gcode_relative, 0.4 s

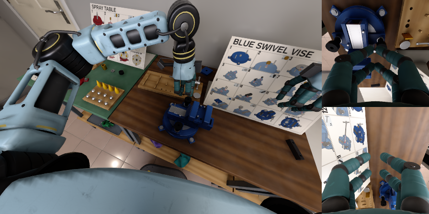R 400 -350 180, 0 0 -100, -98 22 0, 16, tips 19 -16 131, 19 16 131, -19 16 131, -19 -16 131. L 412 -29 149, -4 -23 -97, 98 -21 1, 1, tips 18 7 131, 19 -10 131, -19 -7 130, -19 4 130. Base. Camera 123 12 456, 55 11 -83, 19 -98 0

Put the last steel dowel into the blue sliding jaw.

T1 G91 G1 X0.0 Y0.0 Z0.0 A0.0 B0.0 C0.0 S16.0
T2 G91 G1 X-64.0 Y-53.9 Z25.6 A-1.9 B0.5 C-0.3 S0.3
